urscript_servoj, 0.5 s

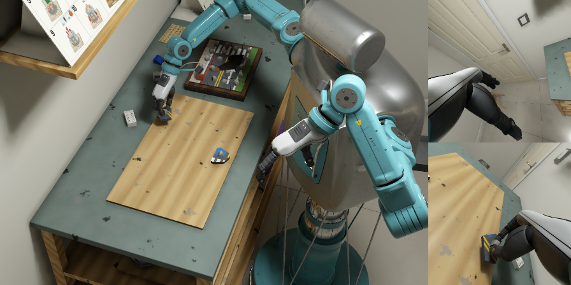R joints 72 87 -91 101 -77 31 149, 432 -431 73, 1 -1 -100, 84 54 0, 4, tips 15 33 124, 16 59 126, 7 44 72. L joints 130 59 -62 105 95 -115 46, 388 310 532, 0 0 -100, -100 0 0, 96, tips 15 12 123, 21 -106 124, 4 -106 125. Torso joints 328. Base. Camera 865 1055 1509, -27 -64 -72, -93 37 2
servoj([1.2568, 1.5102, -1.5934, 1.7594, -1.3480, 0.5373, 2.5990]) # right
rq_move(244) # right
set_thumb([0.015, 0.033, 0.124]) # right
set_index([0.016, 0.059, 0.126]) # right
set_middle([0.007, 0.044, 0.072]) # right
servoj([2.2648, 1.0349, -1.0818, 1.8264, 1.6582, -2.0027, 0.8025]) # left
rq_move(0) # left
set_thumb([0.015, 0.012, 0.123]) # left
set_index([0.021, -0.106, 0.124]) # left
set_middle([0.004, -0.106, 0.125]) # left
set_torso([0.328])
set_base([0.000, 0.000, 0.0000])

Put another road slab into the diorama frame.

servoj([1.2889, 1.6450, -1.5155, 1.6830, -0.9089, 0.9814, 1.7996]) # right
rq_move(251) # right
set_thumb([0.015, 0.034, 0.123]) # right
set_index([0.016, 0.057, 0.125]) # right
set_middle([0.007, 0.044, 0.073]) # right
